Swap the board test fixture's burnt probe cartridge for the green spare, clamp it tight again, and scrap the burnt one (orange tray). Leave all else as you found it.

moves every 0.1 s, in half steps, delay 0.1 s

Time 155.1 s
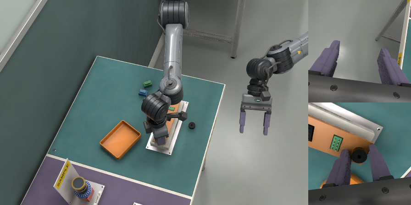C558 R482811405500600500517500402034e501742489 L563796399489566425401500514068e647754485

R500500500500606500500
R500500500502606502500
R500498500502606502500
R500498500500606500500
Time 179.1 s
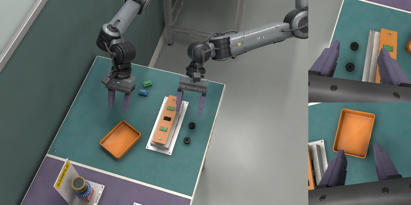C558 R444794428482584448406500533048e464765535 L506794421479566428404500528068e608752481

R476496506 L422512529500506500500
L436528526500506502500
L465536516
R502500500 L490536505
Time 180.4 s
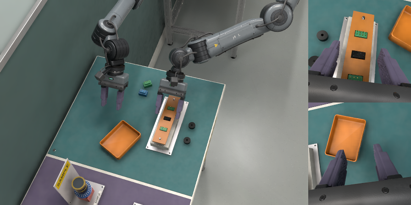C558 R439794430481581445405500533048e459763542 L489808425476565428405500532068e587748488

L498522494500500498470
L500512498
L498504500
hold
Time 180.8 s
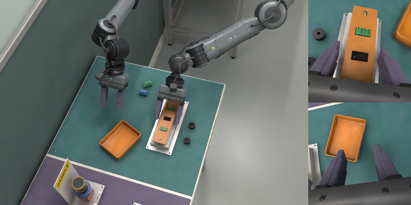C558 R439793430481581445405500533048e459763542 L489813423476566428405501532068e583748490

hold
hold
hold
hold
Re514508501
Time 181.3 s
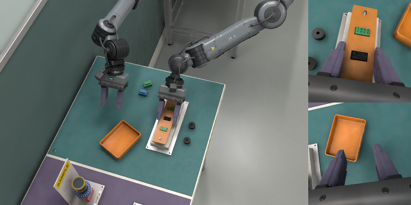C558 R439794430481581445405500533048e459763542 L489813423476566428405501532050e583748490

Re536520496
Re551526493
Re553526491
Re551522491
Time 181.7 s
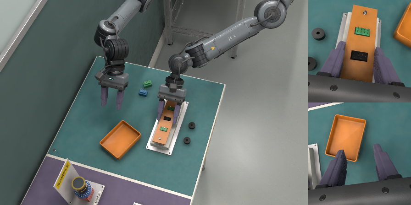C558 R440794430481581445405500532048e466767540 L489813423477566428405501532050e583747490

Re536514494
hold
R498500500
hold
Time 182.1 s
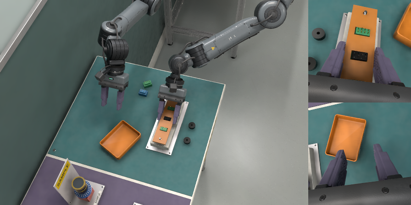C558 R440794430481581445405500533048e474770539 L489813423477566428405501532050e583747490

hold
hold
L500490500
L500476500
L500462498e519502489
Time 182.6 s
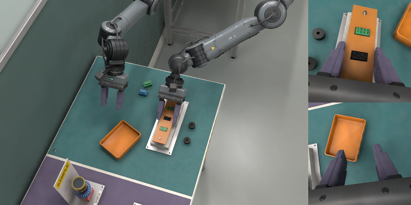C558 R439794430481581445405500533048e473770539 L489813424476566428405501532050e583747490

R504500498 L502450496502502500500e525504486
R524500500 L517452483502510500500
R548502499 L534458466502520500500
R574506499e519510517 L551476453502526498500
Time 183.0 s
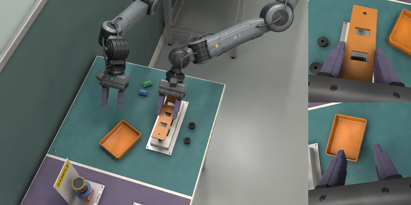C558 R441793430481581445405500533048e474770539 L490803422474566430406500535050e590748485

R590506498e519510517 L556492448502530498500
R598504499500498500500 L556500448502532500500
R596504498 L556500448500532502500
R596504496 L551500449500530502500
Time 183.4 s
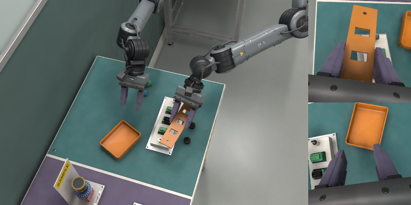C558 R460795429481581445405500532048e477772543 L502800411460568438416501554050e606750479

R596508498502500500500 L549500453500528502500
R590514496 L539498462498522502500
R581524493 L528498474498516502500
R555528492500498498500 L511500489
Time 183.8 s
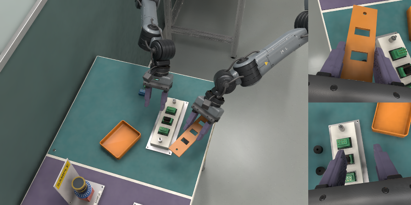C558 R481797428481582446405499532048e473770543 L512800401447567447429500571050e617748475

R533530492 L504500496500502502500
R516518497
R504506500500500500500 L500500500
hold
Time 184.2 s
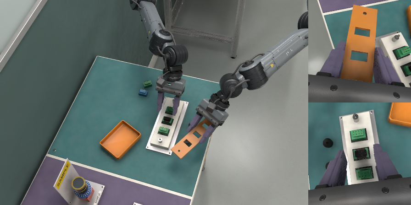C558 R490802427482582446405500532048e469768540 L514800399445566449432500573050e619747474

hold
hold
R498518496
R497534490e492494495
R495540488
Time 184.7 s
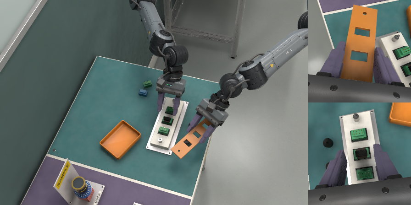C558 R490804427482582446405500532048e469768540 L514800399445566449432500573050e619747474

R497540490
R496534494
R498524496500500500474
R500512498
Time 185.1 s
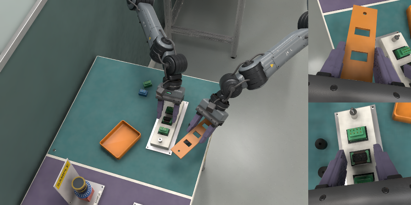C558 R489812424482582446405500532048e467766538 L514800399445566449432500573050e619747474

R500504498
hold
hold
hold
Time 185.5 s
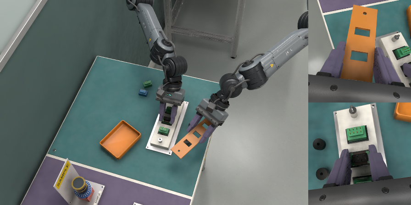C558 R489814424482582446405500532033e466766538 L514800399445566449432500573050e619747474

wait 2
R500486500
R498468500
R490448495500496500500
R477442488502490500500
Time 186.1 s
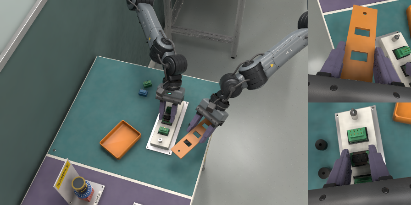C558 R489810424482582446405500532033e467766538 L514800399445566449432500573050e619747474

R449466481504480500500e539516493
R426498473504470498500
R416516470502468498500
R414514468500468500500
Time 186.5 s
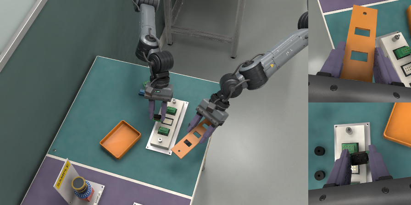C558 R478804420490583445401500517033e473769536 L514800399445566449432500573050e619747474

R414514470500466500500e462468461
R414514470500466500500e459462455
R418514470498468500500e457456455
R424512473496470500500
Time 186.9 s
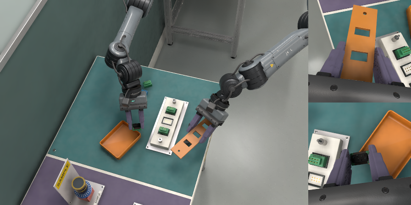C558 R459807413505583445400500491033e465762528 L514800399445566449432500573050e619747474

R439510480496478500500
R457506485498484500500
R480504493
R494500498
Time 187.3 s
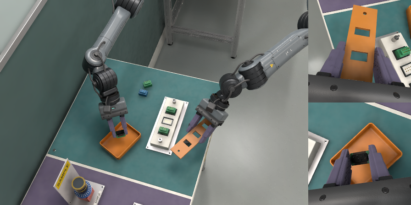C558 R446809409515582445404500473033e458753519 L514800400445566449432500573050e619747474

hold
hold
R500518498
R500538498e494492496
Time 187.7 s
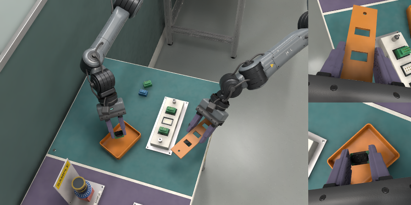C558 R445810409515582445404500473033e457752519 L514800400445566449432500573050e619747474

R502542498e490490495
R498536498e492492495
R500528500e494494496
R500518500500500500512e496494496
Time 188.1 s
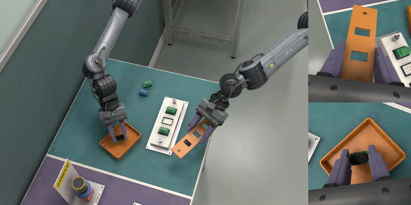C558 R445818408516582445404500473033e456750518 L514800399445566449432500573050e619747474

R500510500
hold
hold
hold
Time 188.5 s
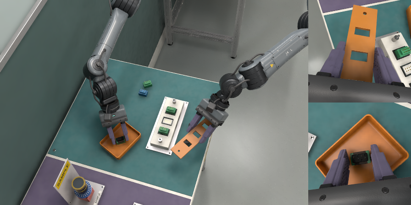C558 R445821408516582445404500473045e456750517 L514800399445566449432500573050e619747474

hold
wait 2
R500476500
R502452504500498500497
R509438519498496498500
